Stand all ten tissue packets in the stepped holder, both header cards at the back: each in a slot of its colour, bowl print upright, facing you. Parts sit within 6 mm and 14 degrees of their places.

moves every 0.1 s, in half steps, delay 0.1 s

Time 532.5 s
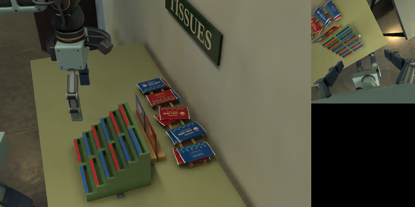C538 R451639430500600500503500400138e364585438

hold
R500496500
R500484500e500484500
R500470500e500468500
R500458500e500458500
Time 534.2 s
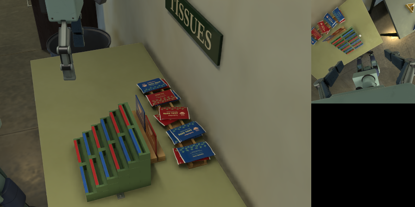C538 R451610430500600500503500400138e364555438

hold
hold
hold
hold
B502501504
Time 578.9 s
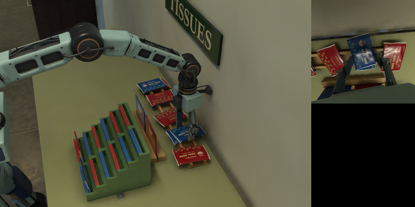C538 R524730504500600500548500412060e447625480

hold
hold
hold
R500498500
R498490500
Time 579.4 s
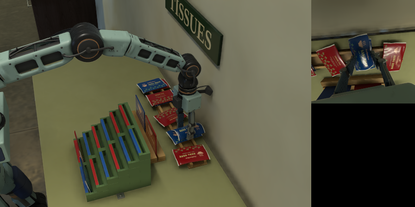C538 R524730504500600500548500412057e447624480

R498480498
R494462492500502500500
R488446482
R479428468500502500500
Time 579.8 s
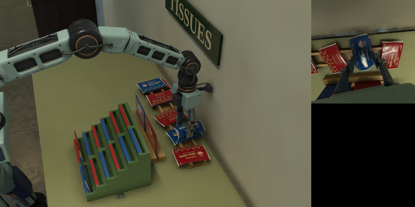C538 R523724503500600500547500412057e445616479

R471420457500504500500
R465418445500506500500
R459424439500506502500
R453434431500506502500
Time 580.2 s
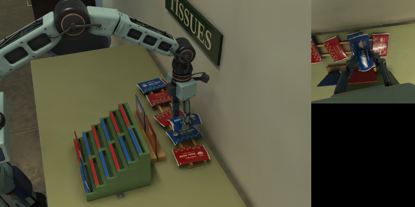C538 R517707492501600501544500410057e437597472

R448442423500506502500
R446456417498508502500
R444468413498508502500
R440480411500508502500
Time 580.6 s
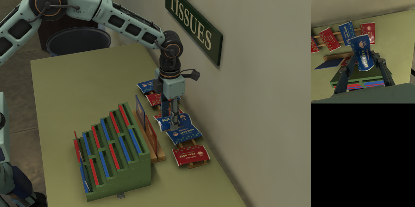C538 R506696475501600500540500408057e427581464

R440488411500508502500
R444494415500508502500
R448498423500506502500
R455500433498506502500
